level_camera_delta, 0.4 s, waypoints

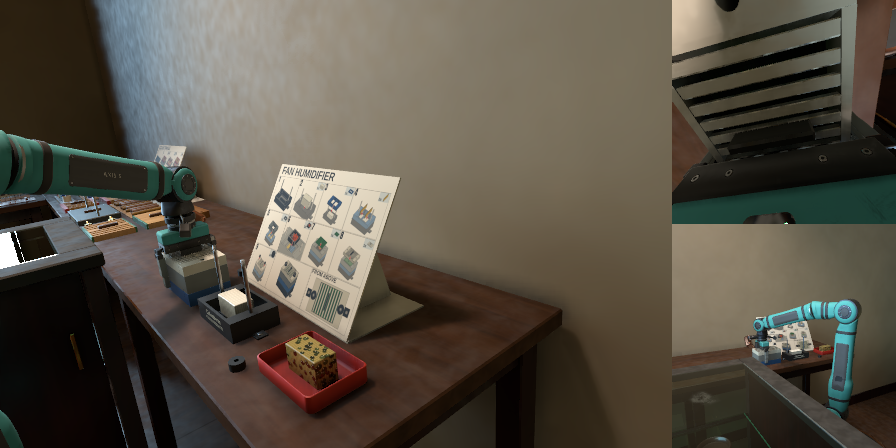R -391 375 1000, 0 100 0, -79 0 -61, 110. Camera 407, -3 27 96, 100 10 0

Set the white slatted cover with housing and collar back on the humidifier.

R500500500500500500480
